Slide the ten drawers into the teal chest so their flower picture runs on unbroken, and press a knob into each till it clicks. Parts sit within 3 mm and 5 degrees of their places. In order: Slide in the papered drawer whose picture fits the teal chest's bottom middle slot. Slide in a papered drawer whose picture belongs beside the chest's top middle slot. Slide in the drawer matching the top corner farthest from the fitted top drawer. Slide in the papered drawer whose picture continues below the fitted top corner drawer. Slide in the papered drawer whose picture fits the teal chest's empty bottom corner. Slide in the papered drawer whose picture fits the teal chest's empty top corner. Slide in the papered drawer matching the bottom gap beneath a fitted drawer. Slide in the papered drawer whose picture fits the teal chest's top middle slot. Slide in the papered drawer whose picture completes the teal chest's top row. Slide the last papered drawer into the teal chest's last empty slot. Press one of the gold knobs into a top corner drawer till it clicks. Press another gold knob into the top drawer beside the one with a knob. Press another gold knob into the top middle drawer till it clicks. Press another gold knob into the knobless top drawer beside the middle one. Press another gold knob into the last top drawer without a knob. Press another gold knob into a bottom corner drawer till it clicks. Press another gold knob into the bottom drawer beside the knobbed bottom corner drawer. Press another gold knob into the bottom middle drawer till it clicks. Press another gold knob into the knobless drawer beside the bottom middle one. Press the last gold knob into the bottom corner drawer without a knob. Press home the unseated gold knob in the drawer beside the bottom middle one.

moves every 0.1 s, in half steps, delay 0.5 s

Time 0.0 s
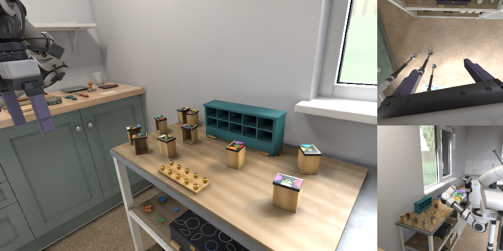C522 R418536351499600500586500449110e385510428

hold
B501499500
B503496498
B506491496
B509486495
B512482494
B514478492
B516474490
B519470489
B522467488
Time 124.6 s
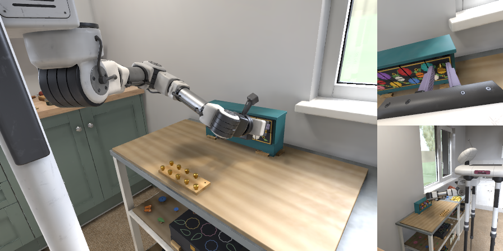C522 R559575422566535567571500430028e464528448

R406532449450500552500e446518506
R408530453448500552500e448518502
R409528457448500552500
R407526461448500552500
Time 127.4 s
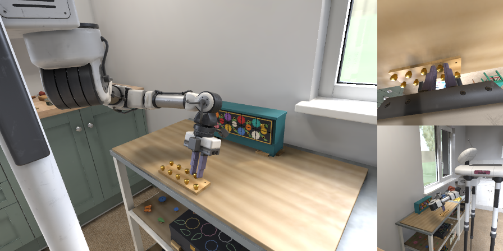C522 R499601392476594476571500430014e432544447

R529468508515500485500
R560464524530500470500
R589462540543500457500
R600466553552500448500
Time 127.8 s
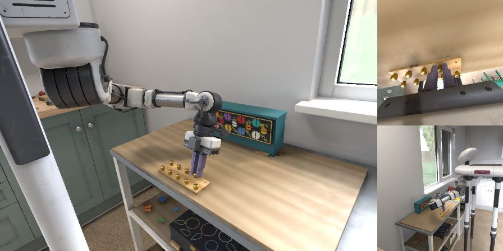C522 R499599392476594476571500430013e433543447

R597472561556500444500e525462510
R591476568556500444500e515468509
R585476572556502444500e512478503
R580474576556500444500e506490502
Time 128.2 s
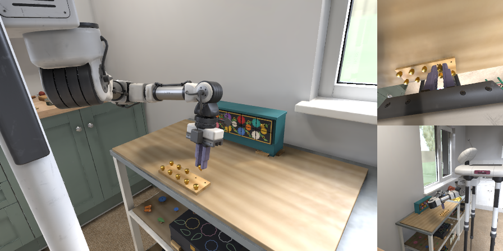C522 R508592396491599491571500430013e438538449

R572470579556500444500e502498500
R564464582556500446500e500500500
R554462578553500450500e498502500
R536468560539502461500e494498500
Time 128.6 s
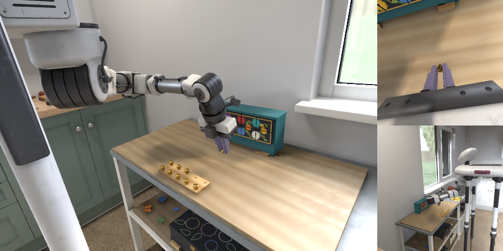C522 R528586409530591530571500430013e443531450

R521478539524502474500
R507488520513500489500
hold
hold
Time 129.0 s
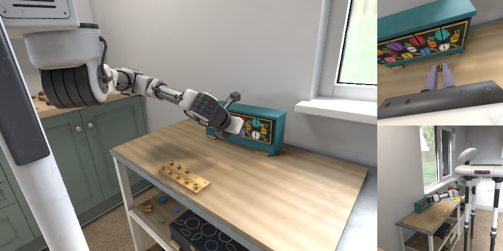C522 R543579425559554560571500430013e443531451

R500502500500500500500
hold
hold
R502498504
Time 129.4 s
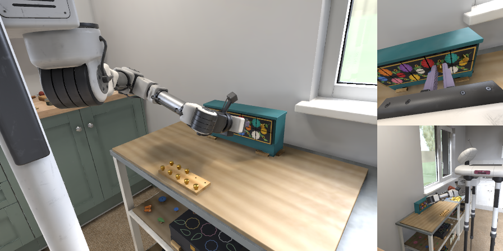C522 R547575432566534567571500429013e443531451

R504496506498500498500
R506496506
R504498504
R504500504
R504500504
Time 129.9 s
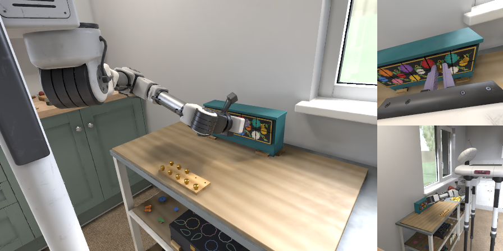C522 R547575433566534567571500430013e443531451

R506500506
R507500508
R509500507
R509500507
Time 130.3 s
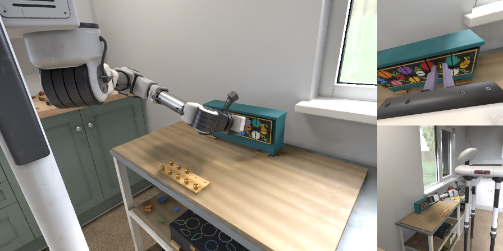C522 R548575434567534566571499429013e442531451

hold
hold
R502500504
R500500500502500500515
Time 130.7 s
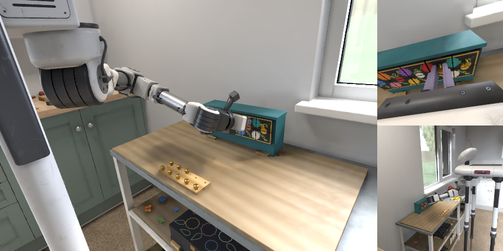C522 R549575435566534566571499430013e443531451

hold
R500500500500500500500
hold
hold
hold
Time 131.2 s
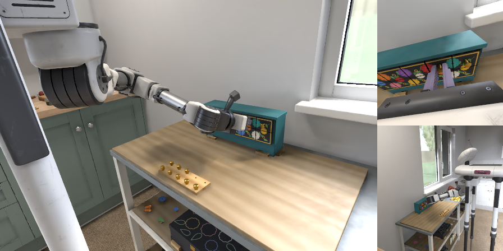C522 R549575435566534566571499430013e443531451

hold
hold
hold
hold
R498502498
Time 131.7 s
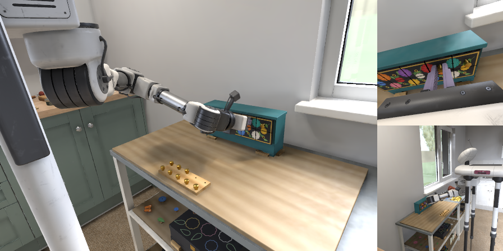C522 R549575435566534567571499430013e443531451

R489504489496500502500e500496500
R476506476491500509500e494490502
R453516457480500522500e482488503
R430528445466500535500e470486502
R422534444455500545500e464486501
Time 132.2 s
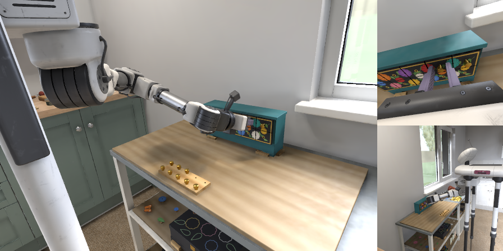C522 R549575435566534567571499430028e443531451

R422538448451500550500e466482500
R424538451450500552500e466482502
R425536455448500552500e474486498
R425534457448500552500e476494498
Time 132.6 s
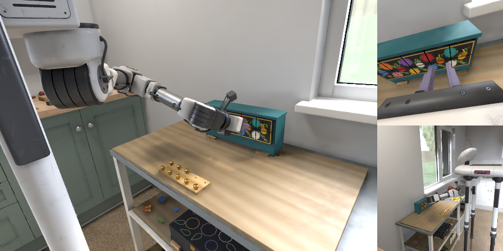C522 R540578427560553560571499430028e439529451

R423532458448500552500e478500498
R419528458448500552500e478506498
R417526456449500550500
R412522454451500548500
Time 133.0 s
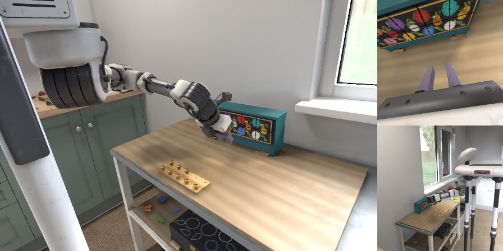C522 R523586416534588534571500430028e432525451

R412518454455498545500
R433514465470500530500
R458510477485500515500
R481506489494500506500
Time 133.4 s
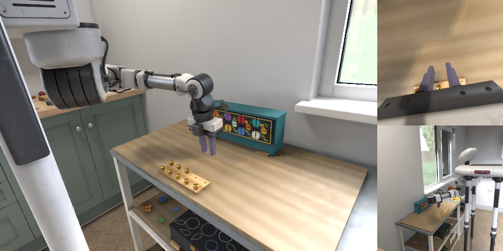C522 R509591408503600503571500429028e429526450

hold
hold
hold
R500512500
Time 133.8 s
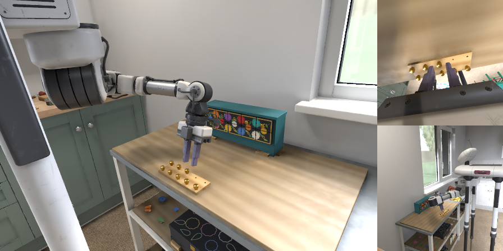C522 R493595400478595477571500429028e424531449

R500524500
R500526500
R500520500
R500512500
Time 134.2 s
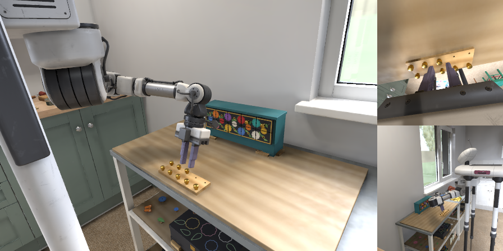C522 R492595399476594476571500429028e423531449

R500506500500500500472
hold
hold
hold
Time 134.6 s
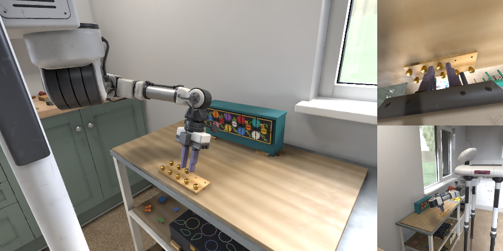C522 R492599399476594476571500430028e423533448

hold
hold
Re502492502
R500490500
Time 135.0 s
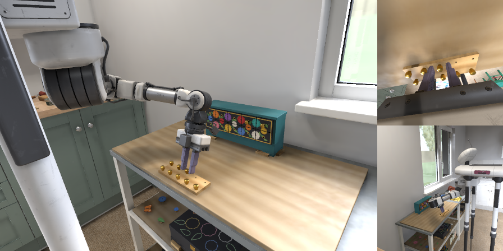C522 R492601399476594476571500430028e423534448

R502478502
R510470505506500494500
R527470514515500485500
R559468538530500472500
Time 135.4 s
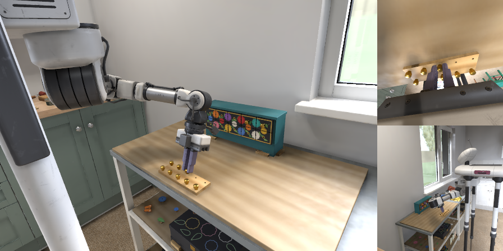C522 R492601399476594476571500430013e424534448

R588466558543500459500
R599470569551500450500e519470507
R597476571554500446500e508482505
R589478572556500444500e502494502
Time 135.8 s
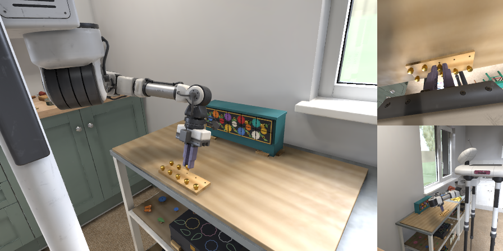C522 R494595400481596480571500430013e424530449

R582476574556500442500e496502498
R572472575556502442500
R564468578556500444500
R552460580556500446500e479532491
